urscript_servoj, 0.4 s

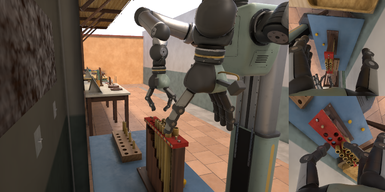R joints 109 14 -114 115 -63 9 43, 420 -12 357, -1 4 -100, -84 55 4, 32, tips 0 -26 145, 23 97 134, 0 24 146, -23 94 135. L joints 127 64 -130 110 -73 20 -47, 476 356 415, -1 -17 -99, 100 -1 -1, 126, tips 0 76 145, 23 -74 147, 0 -74 147, -23 -74 147. Torso joints 885. Base. Camera 728 721 567, -30 -93 -20, -95 31 0
servoj([1.9000, 0.2383, -1.9847, 2.0036, -1.0913, 0.1590, 0.7471]) # right
rq_move(190) # right
set_thumb([0.000, -0.026, 0.145]) # right
set_index([0.023, 0.097, 0.134]) # right
set_middle([0.000, 0.024, 0.146]) # right
set_ring([-0.023, 0.094, 0.135]) # right
servoj([2.2131, 1.1124, -2.2713, 1.9120, -1.2667, 0.3465, -0.8223]) # left
rq_move(0) # left
set_thumb([0.000, 0.076, 0.145]) # left
set_index([0.023, -0.074, 0.147]) # left
set_middle([0.000, -0.074, 0.147]) # left
set_ring([-0.023, -0.074, 0.147]) # left
set_torso([0.885])
set_base([0.000, 0.000, 0.0000])

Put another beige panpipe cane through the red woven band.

servoj([1.9609, 0.4685, -2.0920, 2.1209, -1.0763, 0.1361, 0.3149]) # right
rq_move(185) # right
set_thumb([0.000, -0.027, 0.145]) # right
set_index([0.023, 0.104, 0.128]) # right
set_middle([0.000, 0.026, 0.147]) # right
set_ring([-0.023, 0.102, 0.129]) # right
servoj([2.2134, 1.1141, -2.2721, 1.9116, -1.2671, 0.3461, -0.8244]) # left
set_base([0.000, 0.000, 0.0003])
